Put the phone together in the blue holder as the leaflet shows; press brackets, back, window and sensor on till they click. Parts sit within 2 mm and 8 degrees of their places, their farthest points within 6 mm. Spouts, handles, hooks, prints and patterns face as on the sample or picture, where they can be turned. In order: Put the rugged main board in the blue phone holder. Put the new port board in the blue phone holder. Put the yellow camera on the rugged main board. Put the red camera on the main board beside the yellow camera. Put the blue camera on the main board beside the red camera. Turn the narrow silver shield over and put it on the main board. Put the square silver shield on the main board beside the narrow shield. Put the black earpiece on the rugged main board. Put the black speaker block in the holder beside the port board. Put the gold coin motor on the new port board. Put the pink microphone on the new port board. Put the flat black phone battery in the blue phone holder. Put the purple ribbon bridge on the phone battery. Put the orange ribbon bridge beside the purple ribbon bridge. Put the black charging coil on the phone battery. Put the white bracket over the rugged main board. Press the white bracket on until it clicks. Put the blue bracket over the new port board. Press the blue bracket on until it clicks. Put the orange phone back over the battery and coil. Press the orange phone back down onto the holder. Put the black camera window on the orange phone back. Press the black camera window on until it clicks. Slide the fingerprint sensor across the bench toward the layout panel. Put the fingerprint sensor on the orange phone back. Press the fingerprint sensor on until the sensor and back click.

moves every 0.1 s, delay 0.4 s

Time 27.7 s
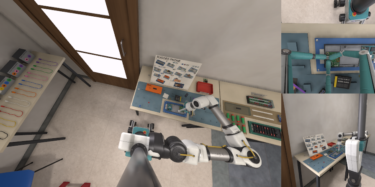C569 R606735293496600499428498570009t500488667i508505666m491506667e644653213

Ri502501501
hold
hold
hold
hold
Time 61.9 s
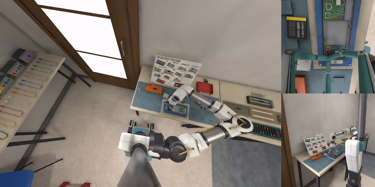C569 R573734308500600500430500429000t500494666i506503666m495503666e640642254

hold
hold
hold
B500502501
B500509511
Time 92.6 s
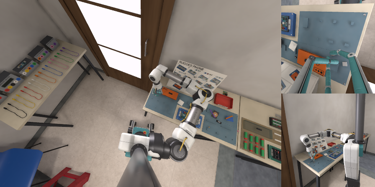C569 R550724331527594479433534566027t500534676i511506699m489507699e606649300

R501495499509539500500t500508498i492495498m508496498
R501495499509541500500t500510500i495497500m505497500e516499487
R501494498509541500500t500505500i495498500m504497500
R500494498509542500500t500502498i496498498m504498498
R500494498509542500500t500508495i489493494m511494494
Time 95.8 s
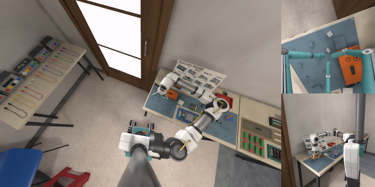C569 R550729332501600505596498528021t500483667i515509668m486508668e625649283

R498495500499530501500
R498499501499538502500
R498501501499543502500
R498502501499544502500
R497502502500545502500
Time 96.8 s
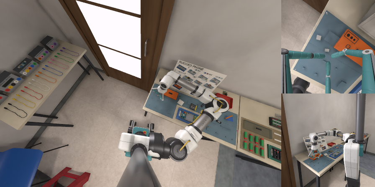C569 R549726333500600503591501458021t500483667i515509668m486508668e624649283

R498502501499545501500
R498502501499545501500
R498502501500546501500e501501499
R498502502500546501500
R498502502499546500500
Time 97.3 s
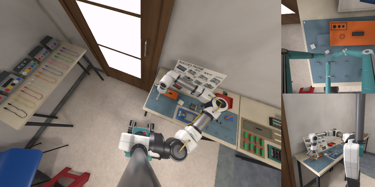C569 R549727333500600502548502412021t500483667i515509668m486508668e623649284

R498502502499545500500
R498502501499542500500
R498501501499538500500
R498500500499529500500
R498500500500520500500
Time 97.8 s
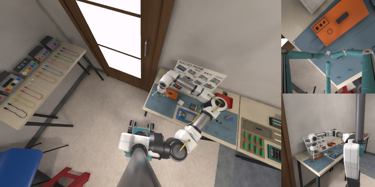C569 R548728334500600501487501401021t500483667i515509668m486508668e623650285

R498499500500512500500
hold
hold
hold
R499499499
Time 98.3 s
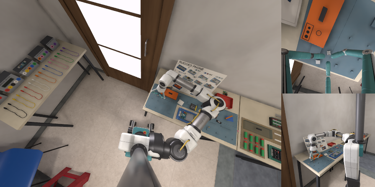C569 R548729335500600500446500416021t500483667i515509668m486508668e622651286

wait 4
R499504499500497500500e502499498
R499509498500495500500
R500515497500493500500
R500518497500492500500
R500519497500492500500
R499518497501493500500
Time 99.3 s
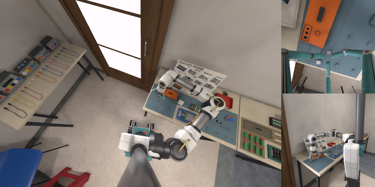C569 R548729335500600500444500417021t500483667i515509668m486508668e622651286

R499516498
R499513498
R499508499
hold
hold
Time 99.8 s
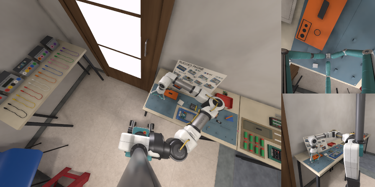C569 R548736334500600500452500412021t500483667i515509668m486508668e622653286

hold
hold
Rt500505500i496497500m504498500
hold
Rt500505500i496497500m504497500
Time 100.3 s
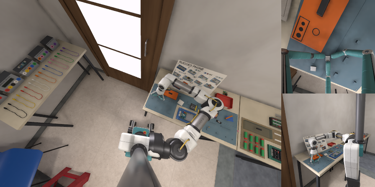C569 R548740334500600501454500411021t500483667i515509668m486508668e622655285

Rt500505500i495498500m504497500
Rt500501500i498499499m501499499
Rt500501499m502499499
hold
Ri499498498m501500499
hold
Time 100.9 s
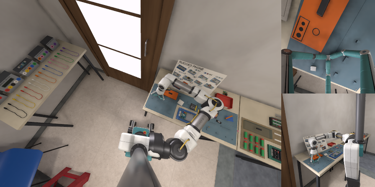C569 R548740334500600501454500411011t500489668i511507669m490506668e622655286

hold
R499498499
R499497499
R499493499
R499489499
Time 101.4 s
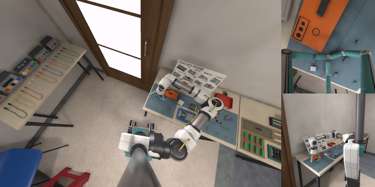C569 R548740334500600501454500411011t500488667i511507667m490506667e622655286

R499485500
R499482500
R499480499
R500478498
R503475495500497499500
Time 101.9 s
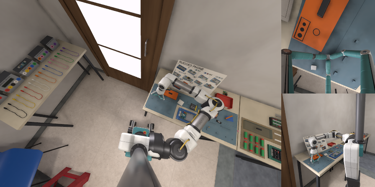C569 R548738334500600501454500411011t500488667i511507667m491506667e622655285

R507472490499493499500
R519473478499486500500
R532477465500480500500
R543485453500476500500e537495443
R549492447500475500500e539497432
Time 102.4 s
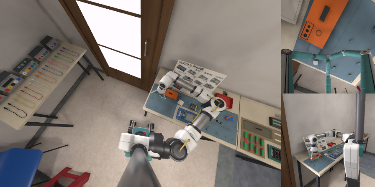C569 R549730333500600501455501411011t500488667i511507667m491506667e623652285

R551497445499475500500
R551500444499475500500
R552500444499474500500
R552500443500474500500
R552500443500474499500
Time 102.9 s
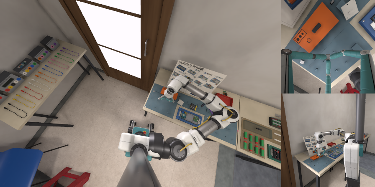C569 R564723318500600501482501402011t500488667i511507667m491506667e634648269

R551500443500475499500
R550500445499475499500
R548500447499476499500
R541501455499479500500e489505420
R532504464499483500500e488506436
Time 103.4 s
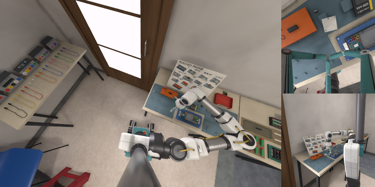C569 R585724296499600501518501402011t500488667i511507667m491506667e644650234

R519508478
R509511488
R503509495500498499500
hold
R499501499
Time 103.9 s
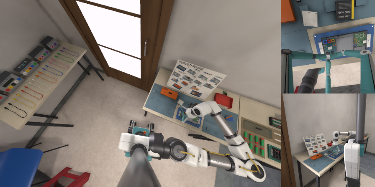C569 R602725278499600500545500411011t500488667i511507667m491506667e642652201

hold
hold
hold
hold
hold
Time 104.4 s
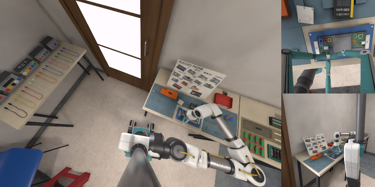C569 R603728276500600500548500412011t500488667i511507667m491506667e641653196

hold
R499498500
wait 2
R499494500
R499489500
R499483500
R498480500
R497479501
R494480503
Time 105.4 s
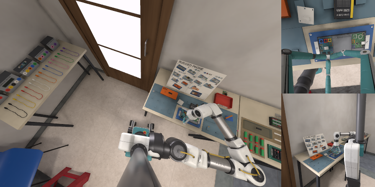C569 R603727276500600500548500412011t500488667i511507667m491506667e641653196

R484487511
R472493520
R457500532
R446504540
R439506545
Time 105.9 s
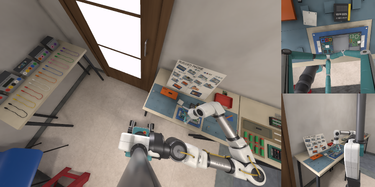C569 R603720277500600500548500412011t500488667i511507667m491506667e641653197

R436507547e496495596
R435507547e488495595
R435507547e480496593
R435507547e474498588
R436508547e467500583
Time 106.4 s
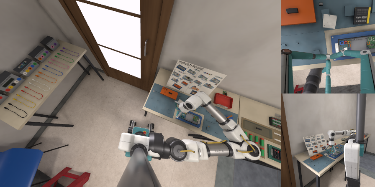C569 R585721291500600499548499412011t500488667i511507667m491506667e645651223

R439508545e464502574
R445510539e465504562
R458514529
R472517519
R485516510
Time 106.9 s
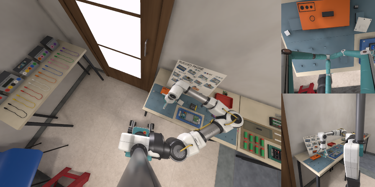C569 R560724310500600499548499412011t500488667i511507667m491506667e637649262

R493514503
R497512501
R498510500
hold
R499503499
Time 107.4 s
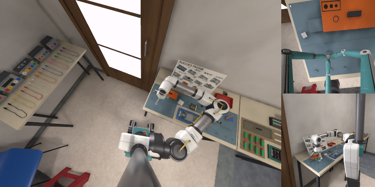C569 R547730320500600499548499412011t500488667i511507667m491506667e626651281

hold
hold
hold
Rt500501499i499499500
Ri500499500
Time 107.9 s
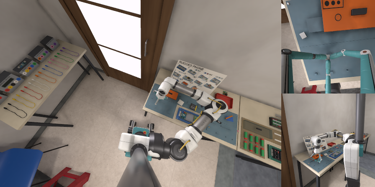C569 R547733321500600500548500412011t500488667i511507667m491506667e626653282

Rt500499500i501500500m499500500
Rt500498500i501501500m499501500
Rt500497500i502501500m498501500
Rt500496500i503502500m496503500
Rm496502501
Ri502501500
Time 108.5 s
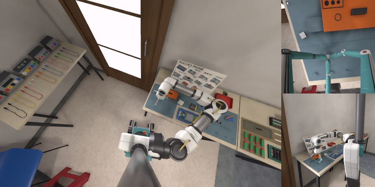C569 R547733320500600500548500412011t500488667i511507667m491506667e626653281

hold
hold
hold
Rm499500500
hold
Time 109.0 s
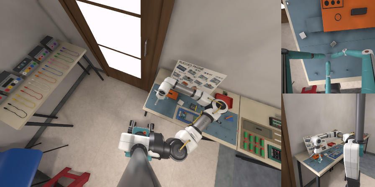C569 R547733321500600500548500412020t500483667i514509667m486508667e626653281

hold
R499495499
R499491499
R499489500
R499489499
R499492499
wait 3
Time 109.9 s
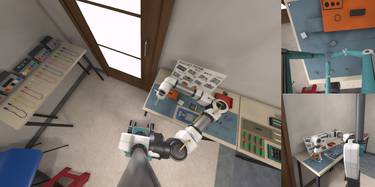C569 R546731321500600500548500412021t500483667i515509667m485508668e626652281

hold
R499493500t500495500i504502500m496503500
R498485501
R498474502m497502500
R497466503
R498468502
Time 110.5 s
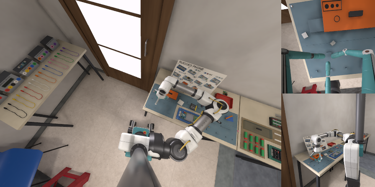C569 R547730320500600500548500412021t500483667i515509667m485508668e626652281

R498475502
R498485500
R498492500
hold
hold
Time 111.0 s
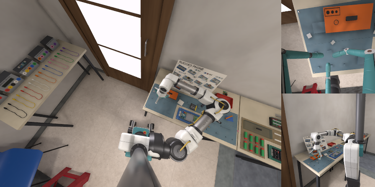C569 R546721322500600500548500412031t500478667i519511668m481511668e625648282

hold
Rt500506506i492495505m508495505
hold
Rt500506506i492495505m508495505
Rt500506505i492495504m508495504
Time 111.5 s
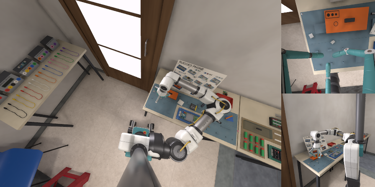C569 R546717322500600500548500412031t500478667i519511668m481511668e625646282

Rt500507505i492495504m508495504
Rt500507505i491495504m509495504
Rt500507505i494497504m506497504
Rt500507505i497499505m503499505
Rt500507504i499501505m501501505
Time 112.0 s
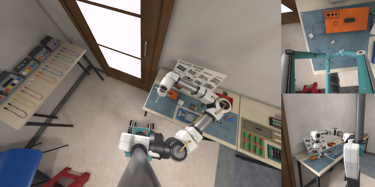C569 R546717322500600500548500412006t500488677i507504676m493504676e625646282

Rt500507503i501501505m499501505
Rt500509502i503501506m497501506
Rt500512499i504501505m496501505
Rt500514496i506502505m495502505
Rt500516495i506502505m494502505
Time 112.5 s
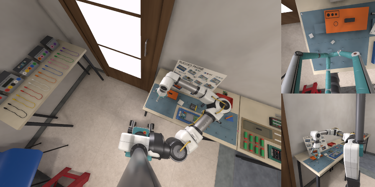C569 R546717322500600500548500412000t500495687i505504686m494504686e625646282

Rt500508502i499499504m501499504
Rt500514495i499499504m501499504
Rt500517491i500500503m500500503
Rt500515490
Rt500507496
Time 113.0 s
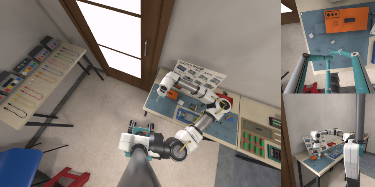C569 R546717322500600500548500412018t500514685i514508695m486508695e625646282

Ri500500501
hold
hold
hold
hold
R499491499e502494497
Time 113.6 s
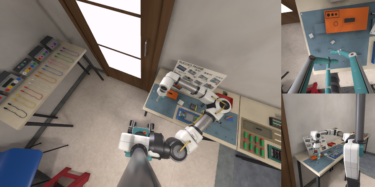C569 R546717322500600500548500412030t500533676i513508700m487508699e625646282

R500486499501501500500
R504488501505505502500
R508496502509510503500
R514506504514516506500
R517513504518521508500
R518516505519522509500
R517516504518521509500
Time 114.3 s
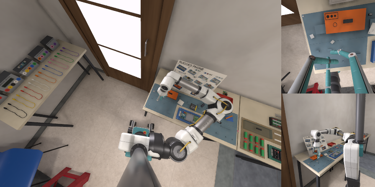C569 R547714322499600502545503411030t500533676i513508700m487508699e626644281

R513512504514516507500
R508508502509511505500
R504503501505506503500
hold
hold
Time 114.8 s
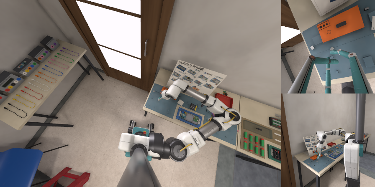C569 R553719326493596527518528406030t500533676i513508700m487508699e635648266

hold
hold
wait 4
R499504499500498499500
R499509498501496498500
R499514498501494497500
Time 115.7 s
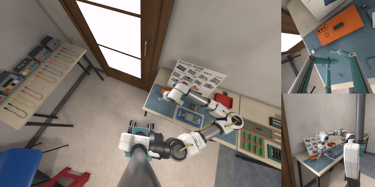C569 R555721327491594533510534406030t500533676i513508700m487508699e638650260

R499517498501493497500
R499518499501493497500
R499517499501494497500
R498514501e500503500
R498511501500498499500
hold
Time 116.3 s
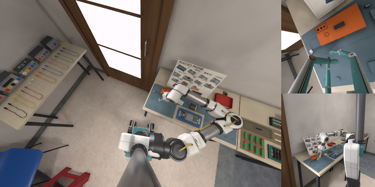C569 R555725327492594533516534408030t500533676i513508700m487508699e638652260

R499503500
hold
hold
Ri498499501m502499501
hold
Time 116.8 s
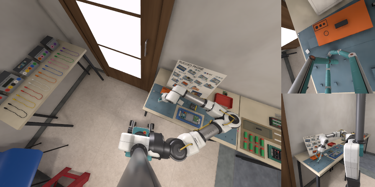C569 R555731328492594533522534409030t500533676i513508700m487508699e637653261

hold
Ri497499500
Rm502500501
hold
Ri498501500
hold
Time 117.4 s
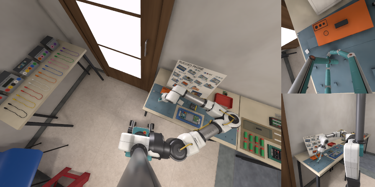C569 R555731328492594533522534409028t500533676i513507701m488507700e637653261

hold
R499497500500496500500
R499494500500492500500
R499490500500485501500
R498486498500478501500
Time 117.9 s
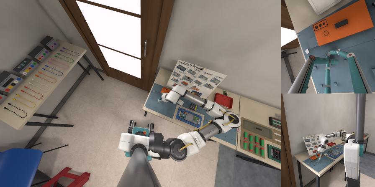C569 R555731328492594533522534409027t500533676i512506701m488506701e637653261

R493484495499471501500i498500500
R488484493499466502500m502500500
R484486491499463502500
R482487490499463502500i498499500e501499497
R484489491499467502500i497499500
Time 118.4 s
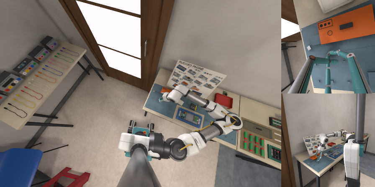C569 R554728327486594531538534414027t500533676i511507701m488507701e639653258

R485492492499472502500
R489497495499481501500
R493501496500488501500
hold
R498501498
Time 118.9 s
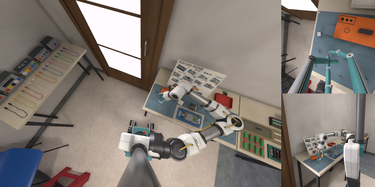C569 R548724324472594519573534440027t500533676i510507702m488507702e639653257

hold
hold
hold
hold
hold
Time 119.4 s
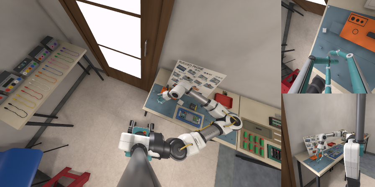C569 R545724322468594514580535451027t500533676i510507702m488507702e639654258

R499499499
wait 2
R500502497501497499500
R501506496502495498500
R502509494502492498500
R502510494503491498500
R502510495502493498500
R501508497
R499505498
hold
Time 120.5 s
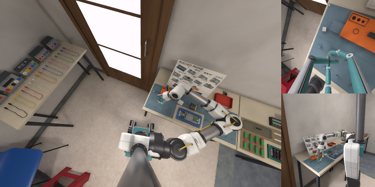C569 R546726321469594514582534455027t500533676i510507702m488507702e639654258

hold
hold
hold
R499501499
R499502499
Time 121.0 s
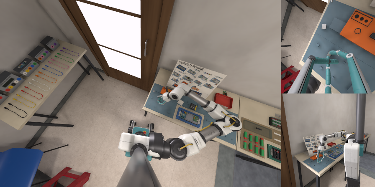C569 R547729320469594514586534461027t500533676i510507702m488507702e639655257

hold
R499502499i499500500
Ri499501500m501501500
hold
hold
Ri502501500m498501500
